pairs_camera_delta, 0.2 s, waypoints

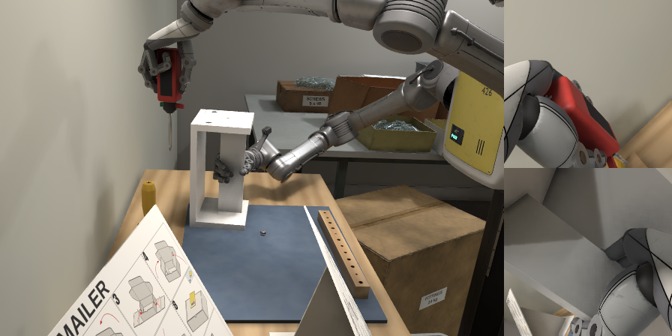R -51 8 1212, 8 36 -93, -99 -4 -11, 20, tips 15 25 131, 24 67 131, 7 55 130, -11 65 130. L -173 -173 972, -5 91 42, 98 13 -15, 35, tips 14 -25 134, 25 -76 136, 7 -76 135, -11 -46 60. Base. Camera 590, 6 -94 -35

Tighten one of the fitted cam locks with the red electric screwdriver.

R: position x=+0 y=-1 z=-1 rotation rx=+0.5 ry=-0.3 rz=+0.8 grip=-15 thumb thumb_x=-5 thumb_y=+42 thumb_z=-16 index index_x=-1 index_y=-13 index_z=-3 middle middle_x=-1 middle_y=-7 middle_z=-3 ring ring_x=+0 ring_y=-3 ring_z=-1 | L: position x=+13 y=-50 z=+18 rotation rx=+0.5 ry=+2.4 rz=+0.8 grip=-15 thumb thumb_x=+4 thumb_y=-47 thumb_z=-21 index index_x=-3 index_y=+27 index_z=-9 middle middle_x=-1 middle_y=+25 middle_z=-10 ring ring_x=+0 ring_y=+0 ring_z=+0 | base forward=+0 left=+0 turn_left=+0.0
